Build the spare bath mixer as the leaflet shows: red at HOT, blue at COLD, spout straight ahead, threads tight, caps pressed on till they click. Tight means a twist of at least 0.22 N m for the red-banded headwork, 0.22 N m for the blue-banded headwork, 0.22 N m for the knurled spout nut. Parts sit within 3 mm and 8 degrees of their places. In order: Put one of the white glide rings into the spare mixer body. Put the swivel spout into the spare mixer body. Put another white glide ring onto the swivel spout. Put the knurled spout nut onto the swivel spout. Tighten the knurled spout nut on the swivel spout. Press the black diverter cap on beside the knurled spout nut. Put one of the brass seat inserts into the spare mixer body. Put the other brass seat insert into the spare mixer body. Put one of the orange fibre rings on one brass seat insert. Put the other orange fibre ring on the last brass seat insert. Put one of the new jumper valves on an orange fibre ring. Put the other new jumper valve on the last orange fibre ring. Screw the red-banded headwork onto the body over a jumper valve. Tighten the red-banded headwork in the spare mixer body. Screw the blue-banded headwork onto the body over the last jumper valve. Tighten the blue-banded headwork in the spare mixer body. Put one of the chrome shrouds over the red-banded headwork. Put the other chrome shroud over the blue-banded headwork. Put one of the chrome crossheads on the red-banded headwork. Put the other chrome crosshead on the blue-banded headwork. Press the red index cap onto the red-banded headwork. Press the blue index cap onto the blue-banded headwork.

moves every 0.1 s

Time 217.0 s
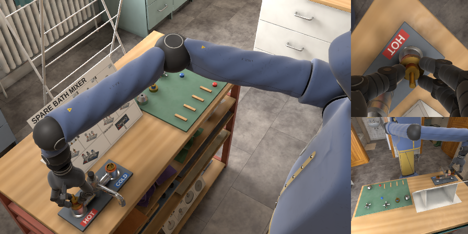C548 R415772407500600500400500504018t500484676i515523678m485524678e500673473

R501499498500537500500
R501498499500518499500
R501498499500504499500
hold
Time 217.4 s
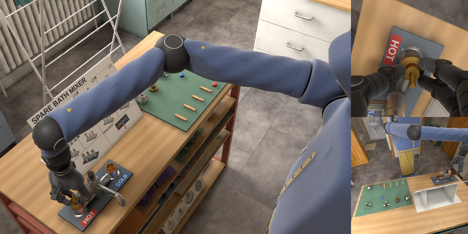C548 R415772407500600500404500529018t500484676i515523678m485524678e500674473

Ri500490497m500489497
Rt500506498i500495499m500495499e499498495
R501499499500499500500t500499500i500501500m500501500e500493496
R501499499500497500500t500498500i500502500m500502500
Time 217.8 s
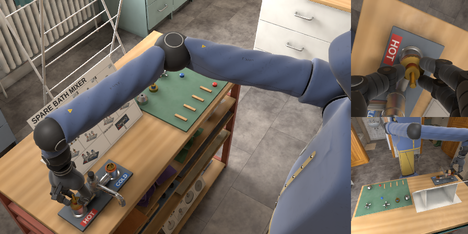C548 R415772407499600500404499528019t500483677i515524679m485524678e500672473

R501499499500496499500t500497500i500503500m500503500
R500499500500485499500t500496500i500504500m500504500
R500499501500466500500t500495500i500501500m500502500
R500498502500453500500t500494500i500499500m500499500e501487495
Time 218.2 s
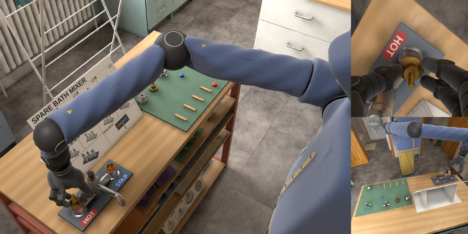C548 R415772407500600500400500494027t500478677i515527679m485528678e500670472

R500498501500449500500m500497500
R500498500500450500500i500498500
R500499500500449500500e502484493
R500499500499448500500
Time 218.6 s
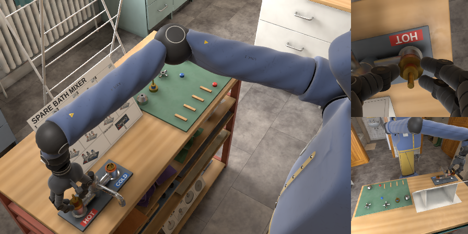C548 R414772407500600500431500428028t500474677i515525679m485525678e501662469

R500498501499447500500
R500498501500447500500e502482489
R500498500500446500500
R500498499500445500500
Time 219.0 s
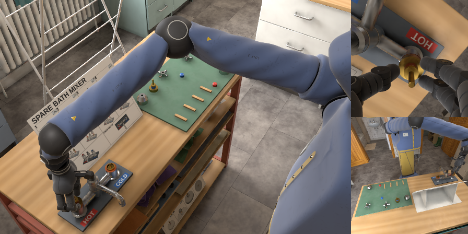C548 R414772408500600500502500400028t500474677i515525679m485525678e502654466

R500499499500445500500e503482485
R500498500500445501500
R500498500499444500500e505479484
R501498499499443500500
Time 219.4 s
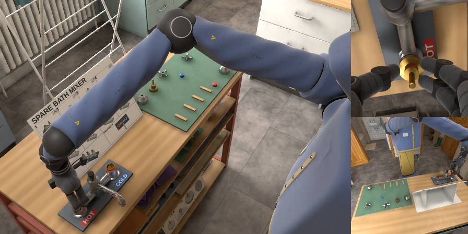C548 R414772407501600500574500433028t500474677i515525679m485525678e504644460

R500498498500442500500
R500498499500441501500
R501499499499445500500
R502499500499451500500e502492490
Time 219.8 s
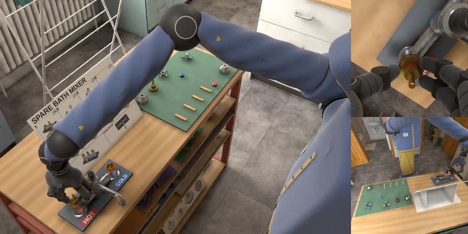C548 R413772407501600500600499508028t500474677i515525679m485525678e506636452

R502499499499457500500e500498495
R501499499500459501500e499502500
R501498499500459501500e498506503
R502498499500458500500e498505501
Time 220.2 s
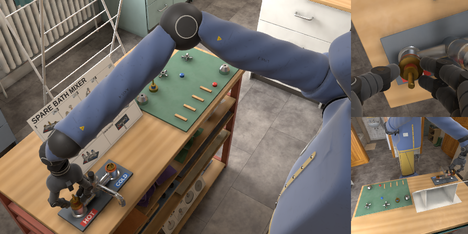C548 R414772407500600500577500564028t500474677i515525679m485525678e507635451

R502498499500458500500e498504500
R502498499500459500500e499502498
R502499499499459500500e499501497
R502499499499459500500e499502499
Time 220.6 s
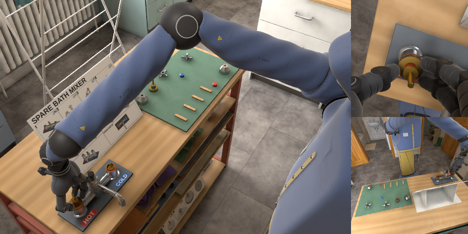C548 R414772406500600500527500596028t500474677i515525679m485525678e507634450

R501498499500459500500e498506502
R502499499500458500500e498505500
R502499499500458500500e499503500
R503499499500458500500e499502499
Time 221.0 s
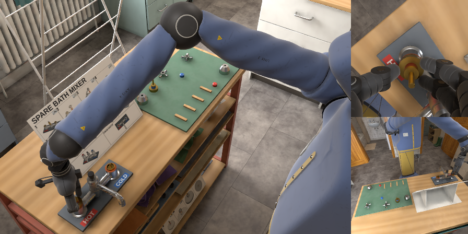C548 R414772406500600500467500594028t500474677i515525679m485525678e507634451

R503499499500466500500e498505501
R502498500500482500500
hold
hold
R501499499
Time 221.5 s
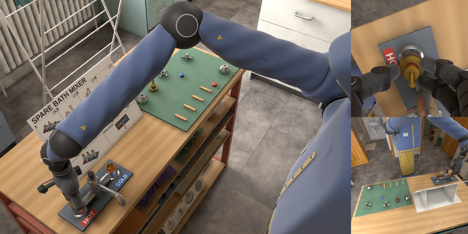C548 R415772406500600500446500584028t500474677i515525679m485525678e507634451

hold
hold
R501499499
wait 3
Rt500505500i500493500m500494500e497507502
R501498499500501500500
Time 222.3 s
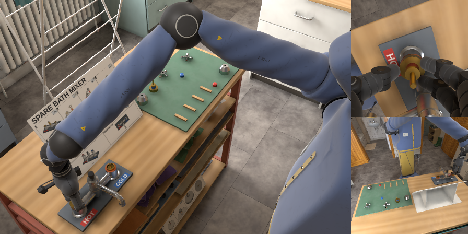C548 R415772406500600500446500584027t500475677i515525679m485524679e507635451

Rt500505500i500498499m500499500
R501499499500501500500t500505500m500500499
R501499499500502500500t500505500
R501499499500502500500t500505500i500499499
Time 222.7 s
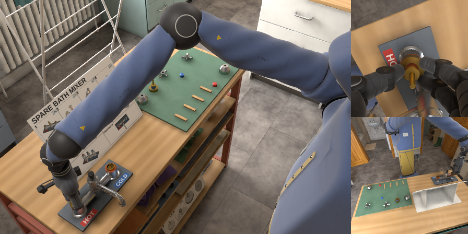C548 R415772406500600500448500585020t500482677i515524679m485524679e507635452

R501499499500503500500t500501499i500498499m500498499
R501499499500504500500t500505498i500494498m500494498
R501499500500510500500t500509496i500490497m500490497
R501499499500518500500t500513494i500487496m500487496
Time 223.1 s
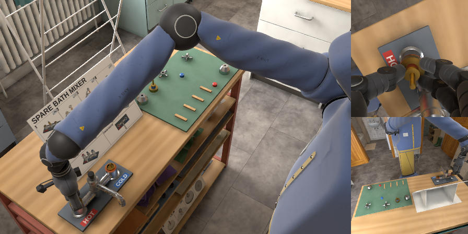C548 R414772406500600500455500589018t500483676i515524678m485524678e506636452

R500499499500534500500
R500499499500548500500t500512495
R500499499500556500500
R499499499500557500500
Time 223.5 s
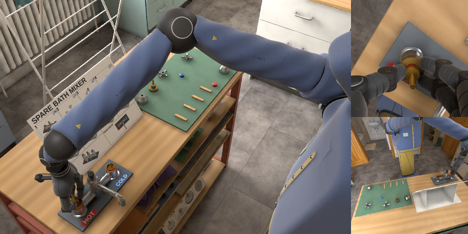C548 R414772406500600501515499599017t500484676i515524678m485524679e504643458

R500499499499558500500
R500499499499558501500
R500499500500557500500
R500499500500555500500
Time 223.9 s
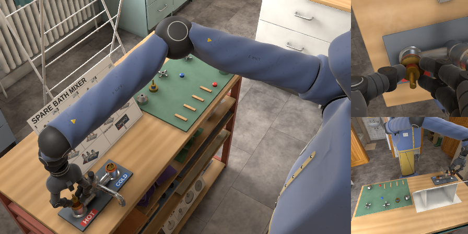C548 R413772407500600501583499556017t500484676i515523679m485524679e502654463

R500499499500555501500
R500499500500554501500
R500499500499553501500
R501499500500553501500
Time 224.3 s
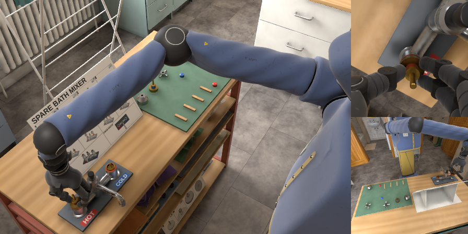C548 R413772407501600500598499481017t500484676i515524679m485524679e500663468

R501499500500553501500
R501499499500553501500
R501499499500552501500
R501499499501552501500e498516501
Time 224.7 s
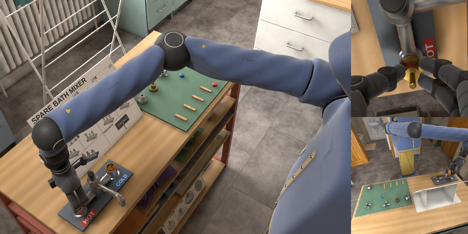C548 R414773408500600500558499419017t500484676i515523679m485524679e500671472

R501499499501552500500
R501499498501550500500e499508498
R501499498501549501500e500501499
R501499498501549501500e500500499
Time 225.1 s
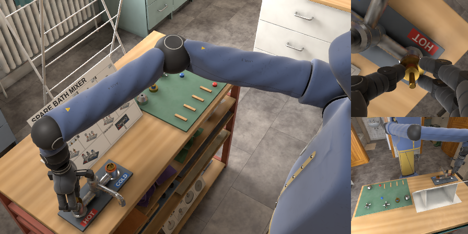C548 R414773408500600500489500401017t500483676i515523678m485523678e500674473

R501499499501549500500e500501498
R501499499500550500500e499500497
R502499498501550500500e499500496
R502499498501550500500e499503497
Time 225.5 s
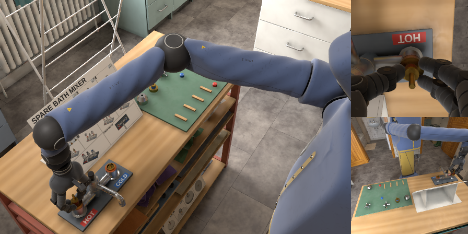C548 R415773407500600500426500433017t500483676i515523678m485523678e500673473

R501499498501550500500e499503496
R501499498500550500500e499503497
R501499498500549500500e498501494
R501499498500549499500e499501495
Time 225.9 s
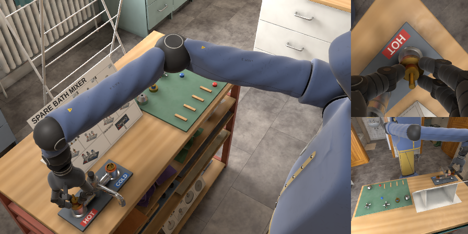C548 R415773407499600500400499499017t500483676i515523678m485523678e500674473

R501499498500537499500
R501499498500518499500
hold
hold
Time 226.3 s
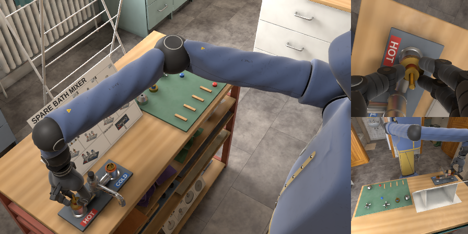C548 R415773407500600500405500532017t500483676i515523678m485524678e500674472

R502499499500499500500t500512495i500489496e499495495
R502499499500498500500t500504497i500495497m500494497e499492494
R502499499500497499500t500491500i500504499m500503499
R501498499500493499500t500483501i500509500m500509500
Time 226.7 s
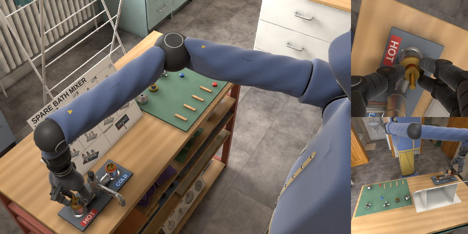C548 R415773407500600500405500530020t500482675i515524678m485524678e500671472

R500498500500477500500t500482501i500510500m500510500
R500498501500460500500t500489500m500507500
R500498502500451500500t500496500i500503500e501486495
R500497500500449500500
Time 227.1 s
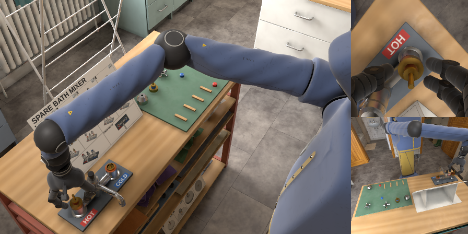C548 R415773407500600500402500481046t500465676i515533678m485533678e500667471

R499496500500448500500
R500498500500447500500t500501500e501484491
R500498501500447500500
R500498501500447500500e502482490
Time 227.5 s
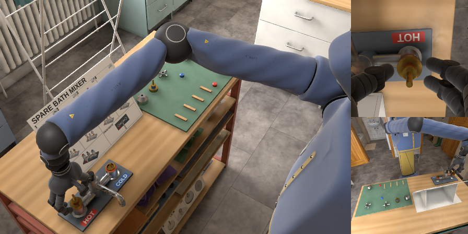C548 R414772407500600500442500418045t500465677i515533678m485533678e501659468

R500499500499447500500
R500501499499446500500
R500503499500445500500e502483485
R500503499500444500500
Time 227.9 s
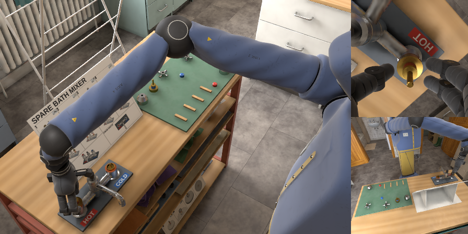C548 R414773407500600500517500401045t500466677i515533678m485533678e502651464

R501501499500444500500
R501501499500444500500e504483484
R501501499499442500500
R500501500499441500500e505481480
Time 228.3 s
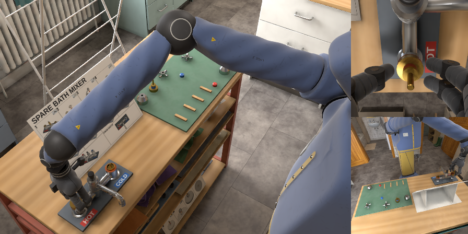C548 R414774407501600500584499446045t500466677i515533678m485533678e504643457

R501501500499442501500
R502501499500447501500
R501500500500454501500e500498494
R501501499499458500500e497508503
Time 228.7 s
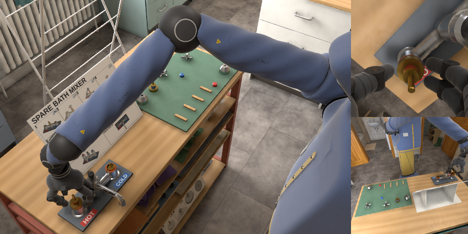C548 R414775406500600501598500521045t500466677i515533678m485533678e506636450

R501501500499459500500e497507503
R502501500500458500500e498505500
R502500499500458500500e499503499
R502501499500459500500e498506500
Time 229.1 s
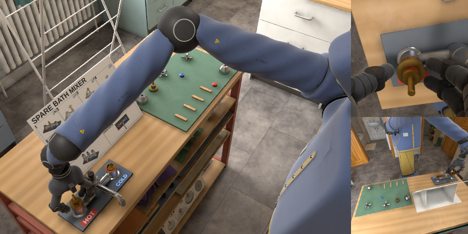C548 R414776406500600500568500573045t500466677i515533678m485533678e506637451

R501500500500459500500e498506501
R501501500500458500500e499505501
R501500500500458500500e499503498
R502500500500458500500e499503499
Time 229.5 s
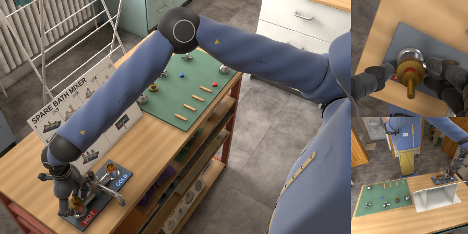C548 R414777406500600500514500599045t500466677i515533678m485533678e505638450

R501499500500458500500e498506502
R501500499499458500500e499504501
R501499499499460500500e499503500
R502498500500472500500
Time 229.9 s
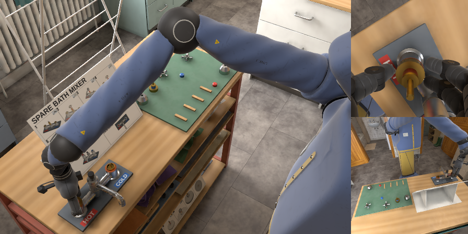C548 R414777406500600500455500589045t500466677i515533678m485533678e506638451

hold
R501499499500498500500
hold
Rt500502500i500498500m500498500
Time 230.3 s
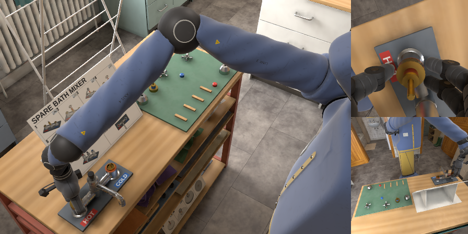C548 R414777406500600500446500584045t500466677i515533678m485533678e506637450

Rt500505500i500496500m500496500e497508504
R501498500500501500500i500496500m500496500
R501498500500502500500t500505500i500496500m500496500e497510506
Rt500501500i500496500m500496500e497510506
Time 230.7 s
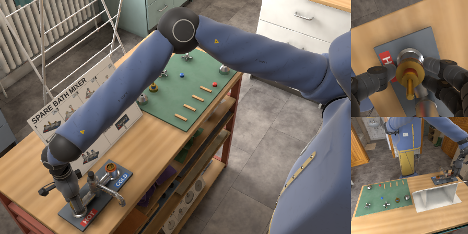C548 R414777406500600500447500585037t500470677i515529678m485529678e505639452

R501499499500502500500t500499500i500496500m500496500e496512506
R501499500500504500500t500499500i500500501m500501500e496511506
R501499500500510500500t500510497i500495498m500495498e496512506
R501499500501517500500t500521493i500486496m500486496
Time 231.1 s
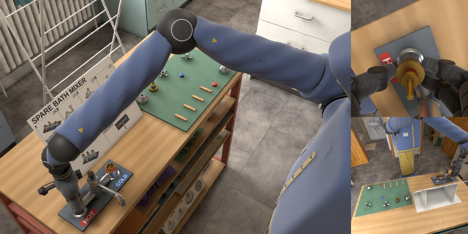C548 R414777406500600500453500588035t500470677i515527678m485528678e504642455

R501499499501531500500t500530488i500479492m500478493
R500499499500546500500
R500499500500554501500i500479492m500479493
R500499500500556500500
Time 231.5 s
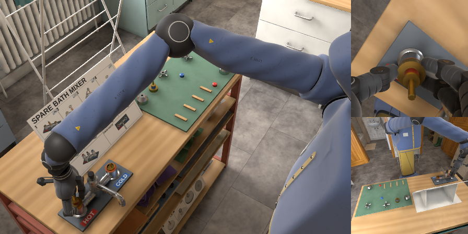C548 R414777406500600500511500599030t500474676i515526677m485526677e503649461

R500499500500557500500
R501499499501557500500
R501499499501556500500
R501499499500554500500
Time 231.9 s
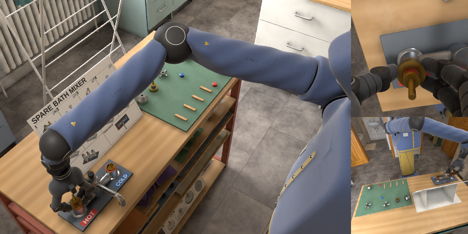C548 R414777407500600500581500559030t500474676i515526677m485526677e501659466

R501499499500554500500
R501499499500554500500
R501499499500553500500
R501499498501552500500
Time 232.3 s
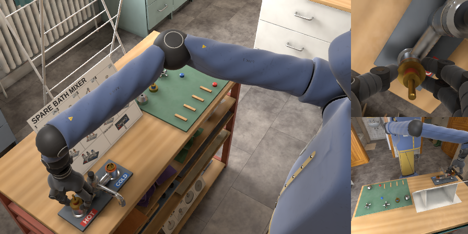C548 R414778407500600500599500485030t500474676i515526677m485526677e500668470

R501499498501545500500e498511497
R501499497500529500500e499499495
R501498498500517500500e500491494
R501498498500513500500e500490493
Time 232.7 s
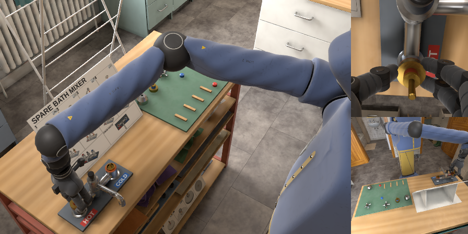C548 R414778408500600500581500441030t500474676i515525677m485526677e500669470

R501499497500512500500e501491495
R501499499500497500500e499506499
R501499499500492500500
hold
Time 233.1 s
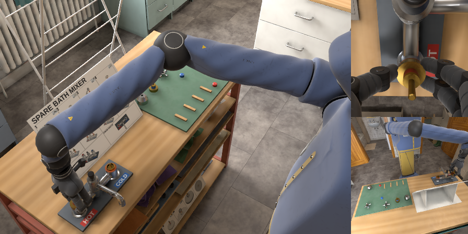C548 R414778408500600500580500440030t500474676i515525677m485526677e500668470

hold
hold
R501498499t500517494i500487496m500487496
Rt500503499i500498499m500498499e500494495
Rt500499500i500501500m500501500
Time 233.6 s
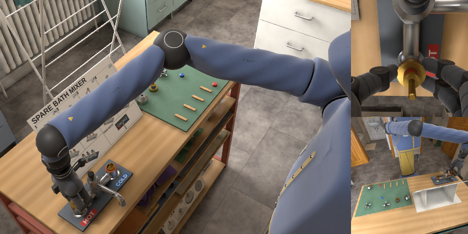C548 R414777408500600500580500440032t500472676i515526677m485527677e500667470

R501497499t500498500i500502500m500502500e500493494
Rt500497500i500503500m500503500e500493494
R501495499t500495500i500505500m500505500e501490495
R501486500t500495500i500505500e502483494
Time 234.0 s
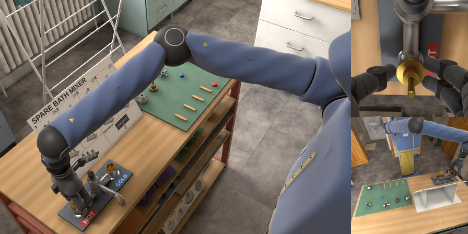C548 R414776407500600500580500440041t500468676i515531677m485531677e500663468

R502473502
R506459509
R512451519e513467518
R519452534e520456528
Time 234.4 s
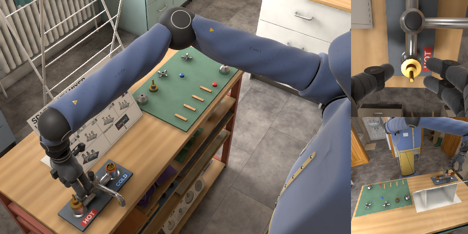C548 R417760413500600500580500440045t500465676i515533677m485533678e504650472

R526459545e525459540
R529469553i500500501m500500501e528462544
R530478557e530466544
R530483559e530475546
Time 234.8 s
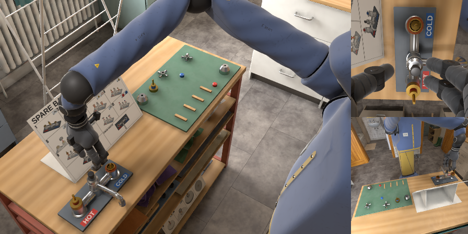C548 R429748435499600500580501440046t500465676i515533678m485533678e517632490

R530487559e530486549
R529490560e530492548
R527493560e530495545
R526496561e530497543
